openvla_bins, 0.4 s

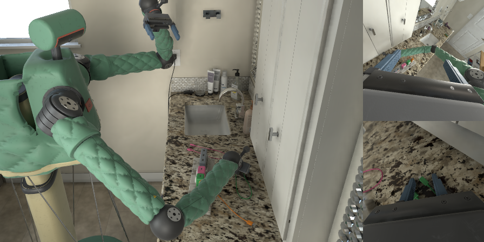R 312 242 1679, 40 30 86, 82 30 -49, 43. L -68 -353 1383, 37 81 -45, -86 12 -50, 110. Base. Camera 1074, -2 -86 -50

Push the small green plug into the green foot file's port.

128 129 129 126 128 128 0 128 128 128 128 128 128 255 128 128 128
